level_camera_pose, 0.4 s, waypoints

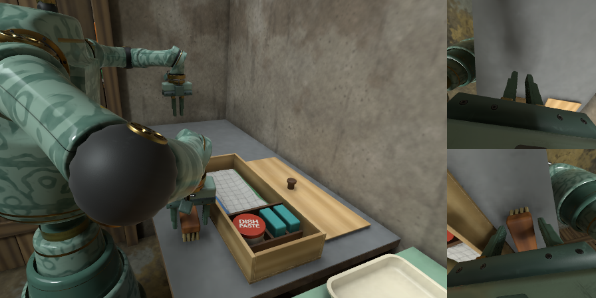R -69 415 516, -4 99 16, -97 0 -24, 64. L -175 276 1015, 1 100 0, 92 -1 39, 16. Base. Camera 1263, 1 39 92, 100 -3 0
R483604379496599516403500476064 L456569504501600500592499539016 B500500500

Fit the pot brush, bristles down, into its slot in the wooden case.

R483604379496599517403500476047
